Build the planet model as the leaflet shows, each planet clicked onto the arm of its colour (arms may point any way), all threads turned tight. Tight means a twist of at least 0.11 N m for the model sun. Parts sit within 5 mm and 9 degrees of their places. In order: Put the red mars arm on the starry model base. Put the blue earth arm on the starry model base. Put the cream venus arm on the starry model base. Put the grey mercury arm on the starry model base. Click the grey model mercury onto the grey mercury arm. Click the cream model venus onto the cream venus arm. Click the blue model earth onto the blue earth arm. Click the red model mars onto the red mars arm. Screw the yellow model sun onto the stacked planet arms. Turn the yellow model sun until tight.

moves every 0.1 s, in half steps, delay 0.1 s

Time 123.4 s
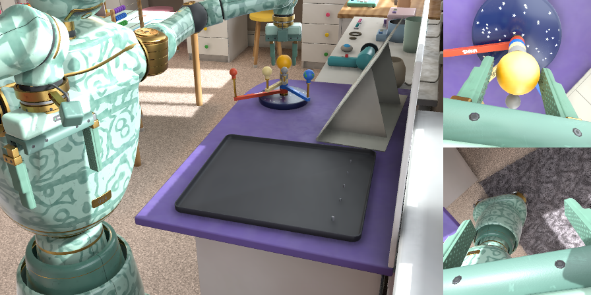C528 R436597410500600500441500419110e360565386 L541637650500600500598500482056e463588631

hold
hold
hold
L499498468500538500500
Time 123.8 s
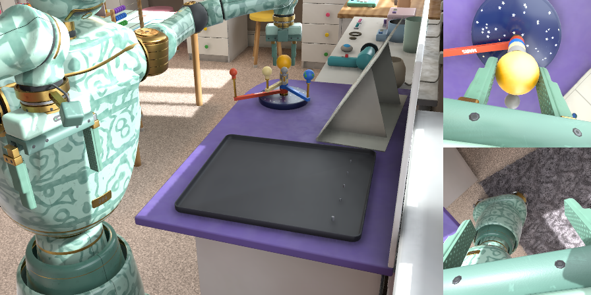C528 R436597410500600500441500419110e360565386 L541637650500600500598500482048e463588631

L499498468502580498492
L499498468502612498500e569526473
L499498470502624498500
L499496470502624498500
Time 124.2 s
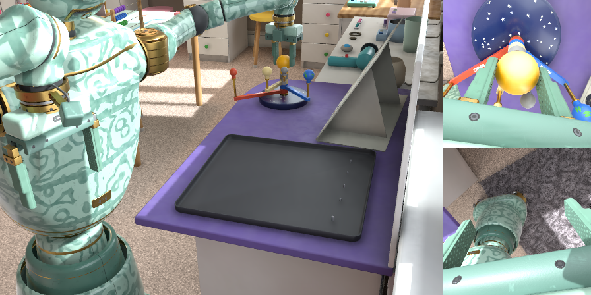C528 R436597410500600500441500419110e360565386 L541637650500600500576500435047e464590631

L499496470502624496500
L499496470502624496500
L499496470502624498500e567514473
L499496470502624498500e569514473
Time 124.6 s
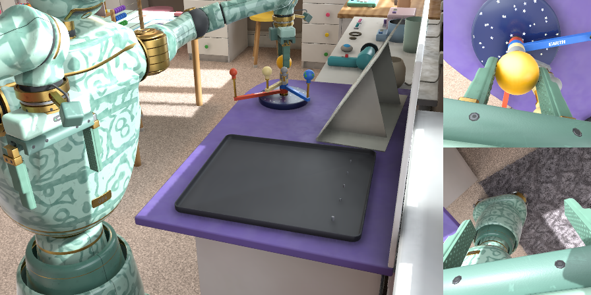C528 R436597410500600500441500419110e360565386 L541637650500600500494500400047e464594630

L499494470502622498500e567508473
L499494472502622496500e563508472
L499494472504622496500
L499494472504618496500
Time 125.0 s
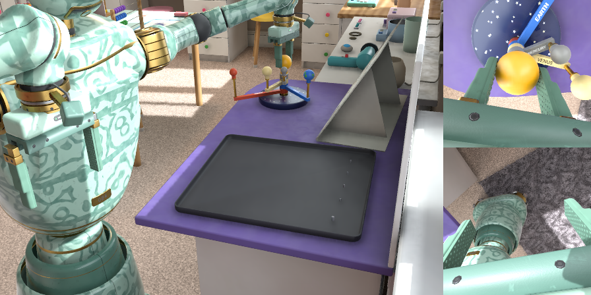C528 R437598410500600500441500419110e360565386 L541637650499600500422499438047e465597630

L497494474502618496500
L496494476500618496500
L494494475501618494500
Re571470509 L494492475501618494500e555506475
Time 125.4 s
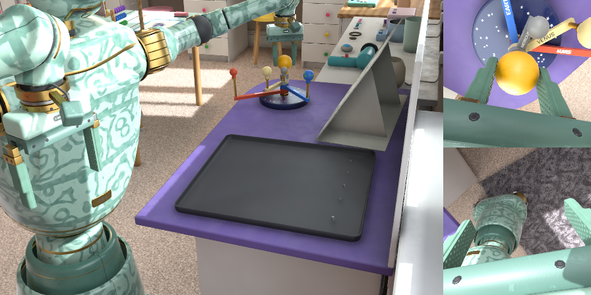C528 R436597410500600500441500419110e360565386 L541637650499600500400499504047e466598629

L494492475501618494500e557510474
L494492475500618496500
L494492475500618496500
L494492475500618496500
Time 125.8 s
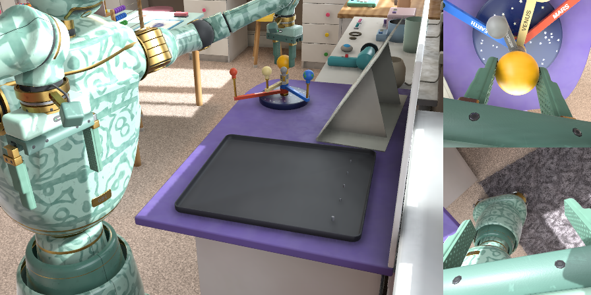C528 R436597409500600500441500419110e360565386 L542638650500600500442499582047e467601629

L492492477500618496500
L492492477500618496500
L492492477502616496500e553500475
L492494477502594498500
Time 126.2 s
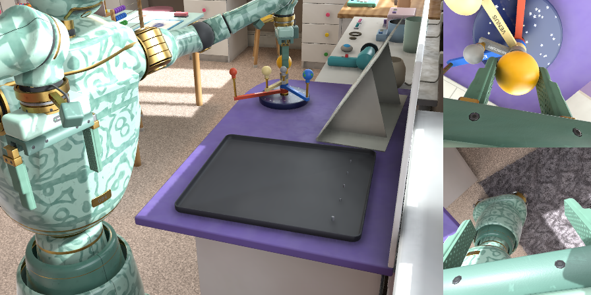C528 R436597409500600500441500419110e360565386 L541637650501600500519500598047e468604628

L492494477502550500500
hold
L490492477
hold
L490492477502506500510
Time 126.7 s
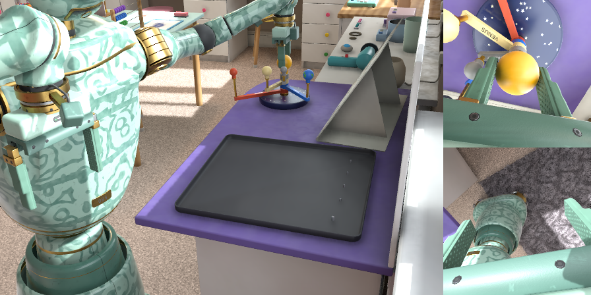C528 R436597409500600500441500419110e360565386 L542638650501600499538500592047e468604628

L490492477502506500509
L494492475500504498500
L497492472
L497486470500496498500
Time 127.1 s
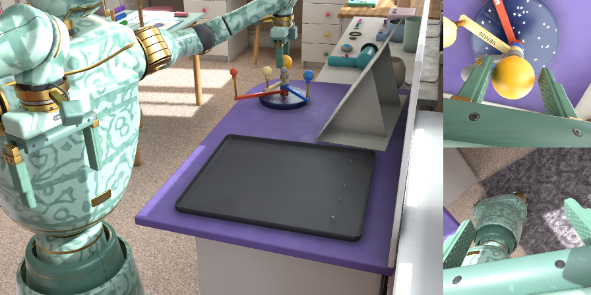C528 R436597410500600500441500419110e360565386 L541638651500600500538500593056e468604628

L499478468498480500500
L501478468498454500500
L499486468498422500500
L497490470498400498500e546480481
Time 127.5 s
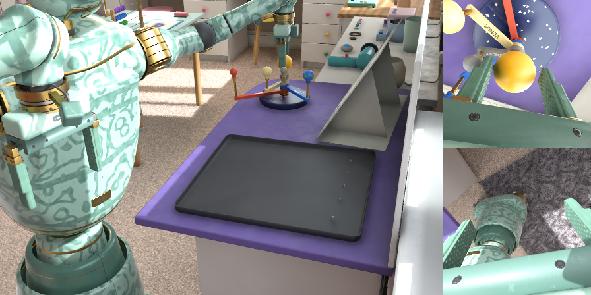C528 R436597410500600500441500419110e360565386 L541636651500600500520500598056e469602628

L497492470498394498500e550482481
L499492470498394500500e550478479
L499492470498394500500e550474481
L499492468498396500500e550478479
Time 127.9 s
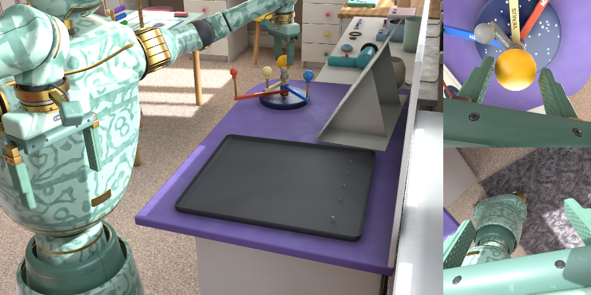C528 R436597410500600500441500419110e360565386 L541636650500600500435500576056e467600629

L499492468498396500500e552478479
L499492468500396500500e552478479
L501492468500394500500e552478479
Re569472509 L501492468498396500500e555476477
